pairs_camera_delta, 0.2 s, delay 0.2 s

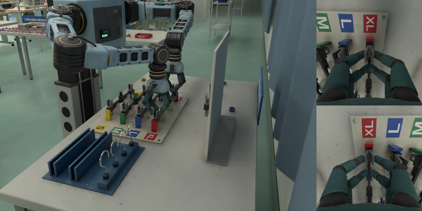R -2 19 1069, 1 92 40, -95 -12 29, 16, tips 19 -16 130, 19 16 130, -19 9 128, -19 -11 128. L 70 -76 1265, 0 92 40, 95 12 -28, 6, tips 18 11 129, 19 -11 130, -19 -4 127, -19 5 127. Base. Camera 523, 0 -92 -40

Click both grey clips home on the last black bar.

R: position x=+1 y=+0 z=+0 rotation rx=+0.1 ry=+0.0 rz=+0.0 grip=+5 thumb thumb_x=+0 thumb_y=-2 thumb_z=+1 index index_x=+0 index_y=+2 index_z=+1 middle middle_x=+0 middle_y=+9 middle_z=+2 ring ring_x=+0 ring_y=-6 ring_z=+2 | L: position x=+1 y=+2 z=+1 rotation rx=+0.0 ry=-0.1 rz=+0.0 grip=-6 thumb thumb_x=+0 thumb_y=-18 thumb_z=-10 index index_x=+0 index_y=+26 index_z=-18 middle middle_x=+0 middle_y=+21 middle_z=-16 ring ring_x=+0 ring_y=-22 ring_z=-16 | base forward=+0 left=+0 turn_left=+0.0
